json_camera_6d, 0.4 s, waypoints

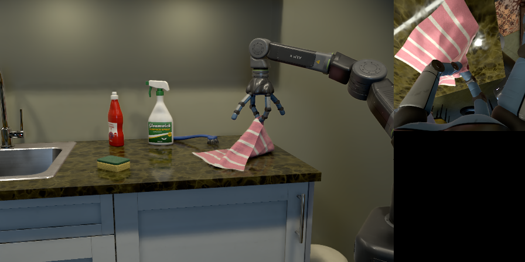R 229 -46 1363, 0 98 19, 49 17 -86, 0, tips 0 -3 143, 112 0 130, 0 12 143, -112 0 130. Camera 1263, 0 -98 -19
{"arm": {"position": [0.229, -0.046, 1.363], "rotation": [0.874, -0.095, 0.476, 0.486, 0.167, -0.858], "gripper": 0.000, "thumb": [0.000, -0.003, 0.143], "index": [0.112, 0.000, 0.130], "middle": [0.000, 0.012, 0.143], "ring": [-0.112, 0.000, 0.130]}}

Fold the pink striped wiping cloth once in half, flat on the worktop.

{"arm": {"position": [0.235, -0.036, 1.376], "rotation": [0.878, -0.094, 0.468, 0.478, 0.166, -0.863], "gripper": 0.000, "thumb": [0.000, 0.009, 0.135], "index": [0.115, 0.000, 0.127], "middle": [0.000, -0.003, 0.135], "ring": [-0.115, 0.000, 0.127]}}
